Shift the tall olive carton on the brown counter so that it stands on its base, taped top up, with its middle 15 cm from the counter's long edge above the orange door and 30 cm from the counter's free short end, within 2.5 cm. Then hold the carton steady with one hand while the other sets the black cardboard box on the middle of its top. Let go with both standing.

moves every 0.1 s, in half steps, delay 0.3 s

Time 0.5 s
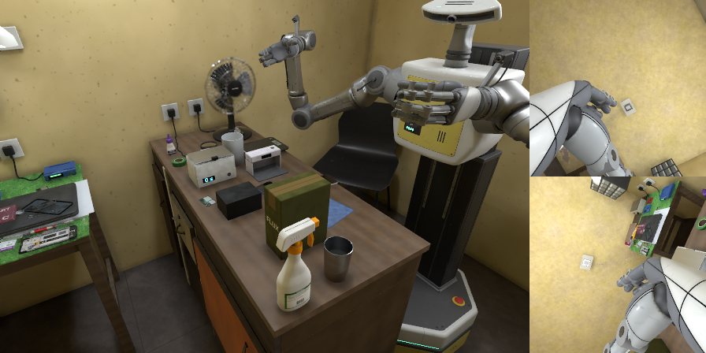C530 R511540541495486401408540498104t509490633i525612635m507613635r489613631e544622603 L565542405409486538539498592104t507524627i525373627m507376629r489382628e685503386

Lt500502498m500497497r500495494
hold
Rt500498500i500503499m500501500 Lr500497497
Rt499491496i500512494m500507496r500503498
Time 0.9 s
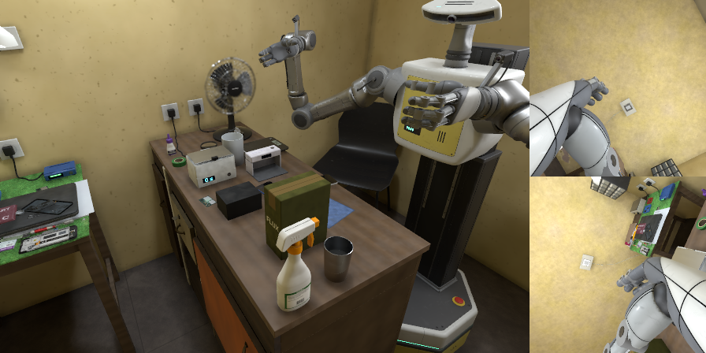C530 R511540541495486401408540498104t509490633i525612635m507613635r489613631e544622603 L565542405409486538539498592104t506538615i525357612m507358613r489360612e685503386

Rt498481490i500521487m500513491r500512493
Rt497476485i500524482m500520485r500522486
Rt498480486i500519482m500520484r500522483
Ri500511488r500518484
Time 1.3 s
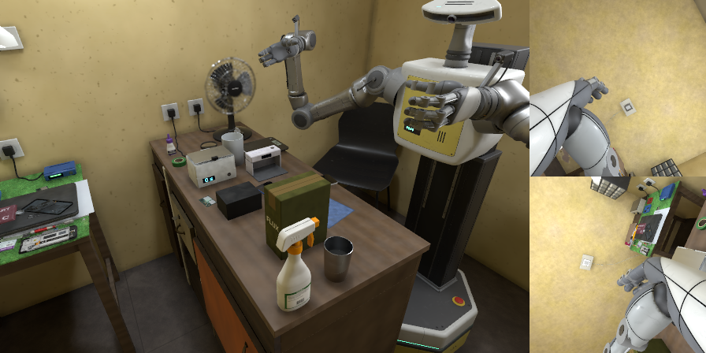C530 R511540541495486401408540498104t508484631i525618633m507617633r489615630e544622603 L565542405409486538539498592104t506539615i525357612m507357612r488357608e685503386

Ri500505494m500510491r500510490
Rt500498498
Rt500500499i500499500m500501499r500500501 Li500501501m500501500r500501501
R502502497499502497500t500503502i500495505m500495506r500495505 L507494493503498502500t500498502i500505505m500504504r500504504e508512488
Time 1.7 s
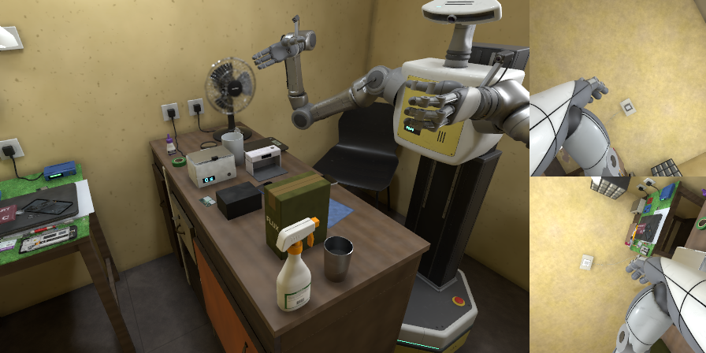C530 R511540541495486401408540498104t506462616i525641613m507638616r489640611e544622603 L565542405409486538539498592104t506539615i525357612m507357612r488357608e685503386

R502506494497504493500t501507504i500492508m500491509r500492508 L511488481508496503500t501494504i500508507m500507507r500507507e526532472
R500514486493506486500t500507508i500490510m500489510r500490509 L518478462517494504500t501492508i500511509m500510509r500510509e547546466
R498522477488510478500t501511509i500489509m500488509r500489509 L525470442526492508500t501489509i500511509m500511509r500511509e559554465
R500530471487514472500t501507506i500491507m500494504r500494505 L531464432531490511500t501489508i500511509m500511509r500511509e564552476
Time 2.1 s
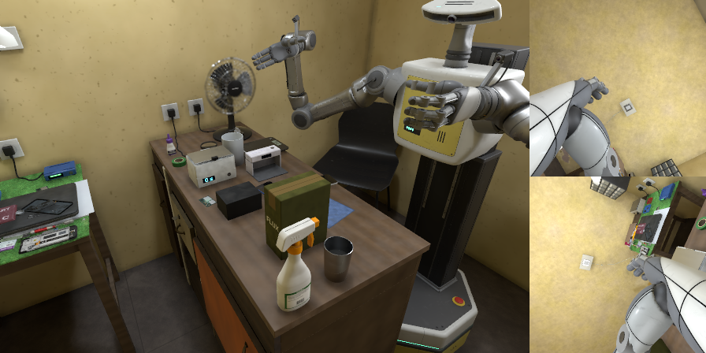C530 R510541541494485401409541499104t506463616i525639615m507639616r489640612e544622603 L566542404408485537538496592104t506538615i525360615m507360615r489359611e688506383

R497534469487516469500t501505503m500495504r500494504 L535464427534490511500t501489505i500511508m500511508r500511508e564556480
R496536471485516468500i500496503m500497502r500496503 L535466427535488512500t501491504i500505504m500505504r500505504e561566474
R496536471483516467500 L535474430537490513500i500504502m500505503r500505503e550564476
R495536468486516467500t500501500m500499501 L533482433537490513500t499505498m500501500e542540492
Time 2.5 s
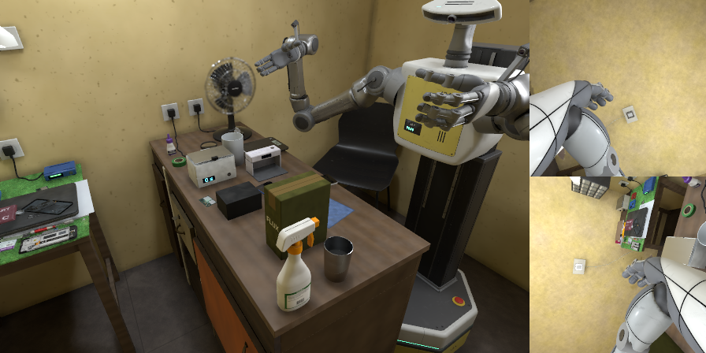C530 R509546536484479404417556502104t507473625i525627626m507627626r489629622e546626601 L570535391408474528533481592104t507526625i525374626m507373626r489372622e702518378

R494534469486514467500t500501500 L532486437537490513500t499509496i500502501m500501501r500502501e535510512
R495536472486516467500t500502500 L530492441537492513500t500503498m500501501
R495536472485516468500t499500500i500499500m500499500 L526498443537492513500t500498500
R495534468485516468500t499506503i500495502m500497501 L522504445537492513500t501496500
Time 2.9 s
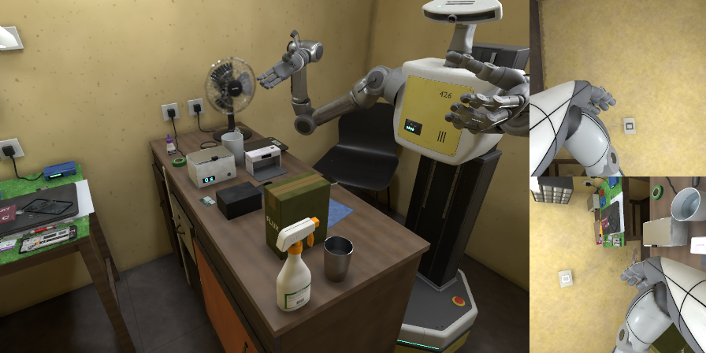C530 R507553530467474409433574504104t507476627i525624628m507625628r489625624e546628599 L576530376409461513530460587104t507522628i525379630m507379630r489379626e711526376

R495534468485516466500t500501500i501500500m500499500 L519510450538494511500t501496501
R494534469486516467500t500505501i500498501m500499500e489486502 L513514456538494511500t500498501
R495532472486514467500t499510503i500495502m500497501e493478514 L510518461537494513500t500494502i500504501m500502500
R495534472486514467500t499515504i499492503m500496501e492472519 L503522466537496513500t500498501i500499500m500499500
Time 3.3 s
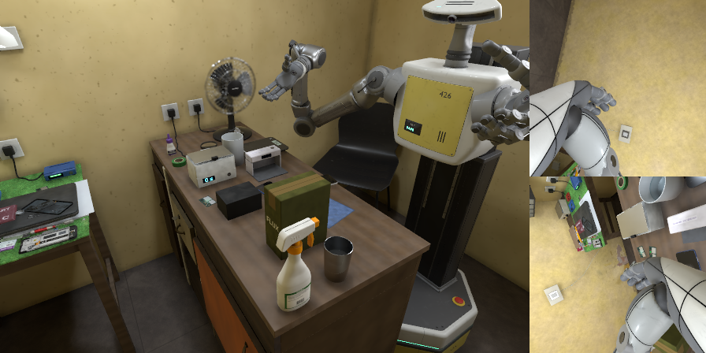C530 R505560524453474416449586501104t507477627i525622628m507624629r489625624e544629596 L581530365412452498530443576104t507522627i525380630m507379631r489379626e715526378

R494534469485516468500t500496498i500504498m500502499e486482500 L497526472537496510500i500499500m500499500
R494534469485516468500i500507497m500504499e483482496 L491532477538498508500m500499500
R494532469485514466500e482480498 L485536483538498511500
R493532471485514466500e482484488 L480536491538498511500
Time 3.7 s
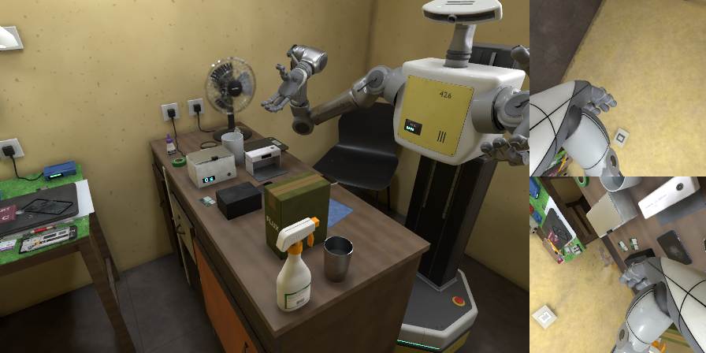C530 R502568517437479426474596495104t509490631i525616631m507620630r489625624e541624597 L582534355418447480534425557104t508517629i525380631m507380631r489379626e715529376

R493532471486516467500e479484488 L475538498539498510500
R493532471485516468500e481486485 L469538503538500508500
R492532473485514468500e483498474 L464538510538500508500
R493532471483514467500e485500473 L460538517538500508500
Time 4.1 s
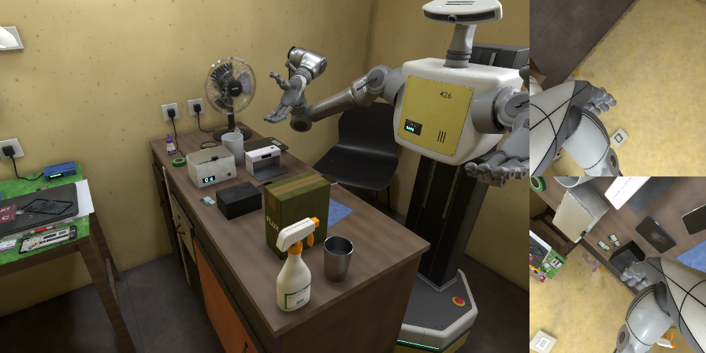C530 R501575512426486434494599487104t508479627i525624628m507624628r489625624e539622596 L579541351422448466539416538104t508518628i525380630m507379631r489379626e712535371

R492534473485514466500e487492484 L457540521539500510500
R492532473486514467500 L452538528539500507500
R491532474485516468500 L448536538539500507500
R492532473485516468500 L447534544539502507500
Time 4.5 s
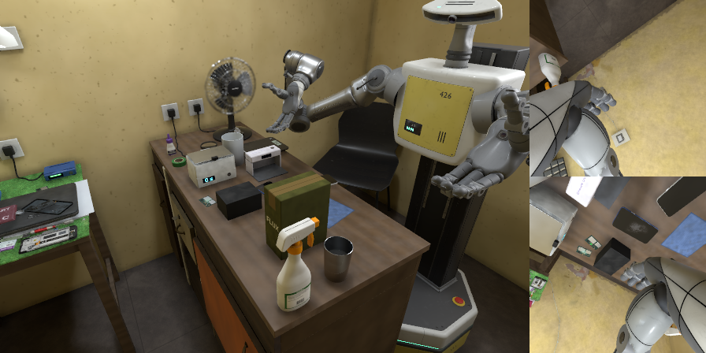C530 R498584505416500445517595473104t507479627i525624628m507624628r489625624e534620591 L571551352425456451545411510104t508518628i525380630m507379631r489379626e699554358

R490534472483514467500e496518463 L444536547540502505500
R492532473483514467500e495504482 L444532554538502504500
R491532474483516467500e495504482 L444532561538502504500
R490532476485516468500 L447530565539504502500
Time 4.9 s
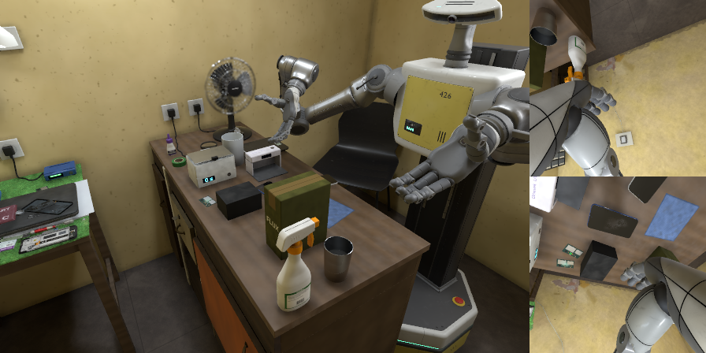C530 R495591499412515455535585461104t507479627i525624628m507624628r489625624e533623583 L560559359427468440549414485104t508518628i525380630m507379631r489379626e682568352

R488534475485514468500 L445528567540504501500
R488534475483514467500 L448526571540504501500
R488534475483514467500 L450528575540504501500
R490534476485516468500 L455526578539504500500
